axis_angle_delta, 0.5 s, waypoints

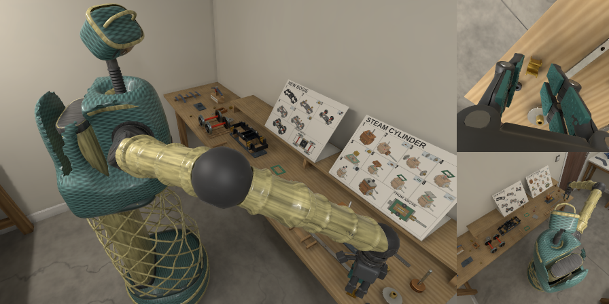R 717 -694 69, 0 -2 -100, 69 72 -2, 36. Base. Camera 266 -975 883, 16 79 -60, 97 -22 -4

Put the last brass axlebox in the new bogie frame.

position: 0.3 0.0 -4.8; rotation: 0.18 -0.01 -0.98 1.5
base: 0.0 0.0 0.0
